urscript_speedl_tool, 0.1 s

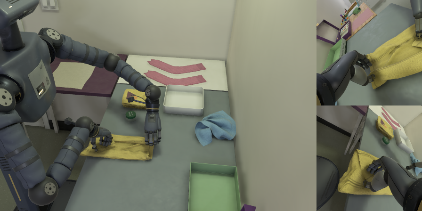R -268 1021 1032, -3 100 -7, 42 8 91, 32, tips 15 23 124, 21 71 125, 4 70 125, -12 71 122, -27 73 110. L -34 998 1051, 0 100 0, 2 0 100, 28, tips 15 -25 124, 21 -69 125, 4 -69 125, -12 -69 122, -28 -71 109. Base. Camera 1042, 1 60 80, 100 -1 0

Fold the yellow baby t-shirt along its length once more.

speedl(in_tool([0.000, 0.000, 0.000, 0.00, 0.00, 0.00]), a=5) # right
rq_move(166) # right
set_thumb([0.000, 0.000, 0.000]) # right
set_index([-0.008, -0.008, 0.009]) # right
set_middle([0.000, 0.000, 0.000]) # right
set_ring([0.000, 0.000, 0.000]) # right
set_little([0.000, 0.000, 0.000]) # right
speedl(in_tool([-0.029, 0.017, -0.041, 0.04, 0.01, -0.51]), a=5) # left
rq_move(180) # left
set_thumb([0.000, 0.000, 0.000]) # left
set_index([0.000, 0.000, 0.000]) # left
set_middle([0.000, 0.000, 0.000]) # left
set_ring([0.000, 0.000, 0.000]) # left
set_little([0.000, 0.000, 0.000]) # left
set_base([0.000, 0.000, 0.00])
